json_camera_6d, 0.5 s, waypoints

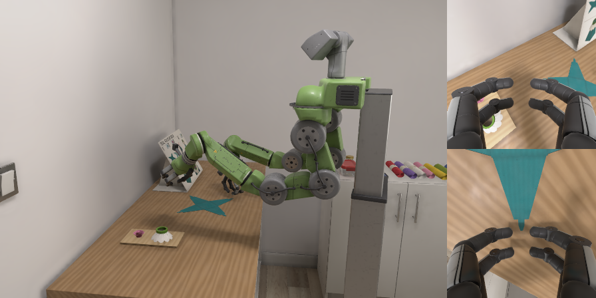R 51 222 1841, 2 97 23, -58 -18 80, 24, tips 18 -20 130, 18 20 131, -18 20 131, -18 -20 131. L -209 125 1483, -51 58 64, 69 -16 70, 24, tips 18 20 130, 18 -20 131, -18 -20 131, -18 20 131. Base. Camera 657, 0 -97 -22
{"right": {"position": [0.051, 0.222, 1.841], "rotation": [-0.817, 0.151, -0.556, -0.576, -0.179, 0.798], "gripper": 0.024, "thumb": [0.018, -0.020, 0.130], "index": [0.018, 0.020, 0.131], "middle": [-0.018, 0.020, 0.131], "ring": [-0.018, -0.020, 0.131]}, "left": {"position": [-0.209, 0.125, 1.483], "rotation": [-0.511, -0.798, 0.320, 0.693, -0.162, 0.703], "gripper": 0.024, "thumb": [0.018, 0.020, 0.130], "index": [0.018, -0.020, 0.131], "middle": [-0.018, -0.020, 0.131], "ring": [-0.018, 0.020, 0.131]}, "base": [0.000, 0.000, 0.000]}

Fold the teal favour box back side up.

{"right": {"position": [0.052, 0.255, 1.849], "rotation": [-0.820, 0.149, -0.553, -0.573, -0.187, 0.798], "gripper": 0.024, "thumb": [0.018, -0.020, 0.130], "index": [0.018, 0.020, 0.131], "middle": [-0.018, 0.020, 0.131], "ring": [-0.018, -0.020, 0.131]}, "left": {"position": [-0.209, 0.125, 1.483], "rotation": [-0.510, -0.799, 0.320, 0.693, -0.161, 0.703], "gripper": 0.024, "thumb": [0.018, 0.020, 0.131], "index": [0.018, -0.020, 0.131], "middle": [-0.018, -0.020, 0.131], "ring": [-0.018, 0.020, 0.131]}, "base": [0.000, 0.000, 0.000]}
